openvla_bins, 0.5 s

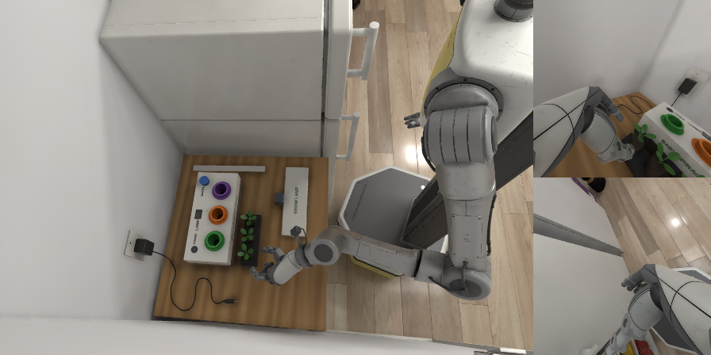R 557 -220 1373, -91 27 32, 27 -21 94, 104, tips 9 -10 133, 25 112 135, 7 113 135, -11 113 131. L -23 249 1060, -59 -9 80, 48 -84 25, 30, tips 13 -18 134, 16 -83 135, 7 -47 80, -11 -44 72. Base. Camera 2046, -13 -38 -92

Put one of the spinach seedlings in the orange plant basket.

128 128 128 128 128 128 255 128 128 128 128 128 128 128 128 128 128 128 128 120 126 139 130 126 129 74 128 128 128 128 128 128 128 128 128 128 128 128 128 128 128
